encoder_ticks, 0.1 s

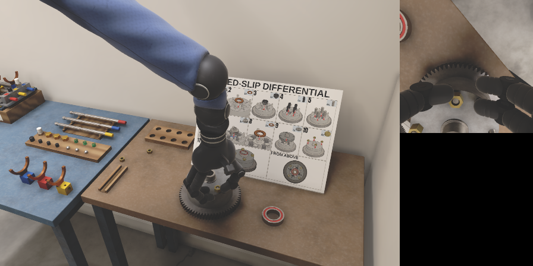R joints 123 12 117 113 47 17 46, 491 -736 881, 1 0 -100, -17 98 0, 24, tips 0 -27 160, 15 20 160, -15 20 160. Torso joints 617. Base. Camera -131 -587 1524, 81 -15 -57, -22 -97 -6
3450,2190,3376,3331,2581,2244,2566,24,0,-27,160,15,20,160,-15,20,160,617,0,0,2048

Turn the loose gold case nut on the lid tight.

3448,2207,3365,3323,2586,2247,2555,17,0,-19,158,15,20,160,-15,20,160,617,0,0,2048
